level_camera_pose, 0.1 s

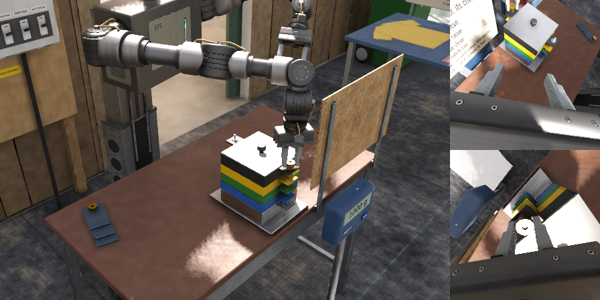R 206 822 1180, -1 100 1, -97 -1 -23, 29. L 231 650 1531, -22 71 -67, -95 0 31, 71. Base. Camera 1049, 0 55 83, 100 -1 0
R551706545499600501403499477029 L558662633478571433405500531071 B500500500

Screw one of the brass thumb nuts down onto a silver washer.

R551706545499600501403499477045
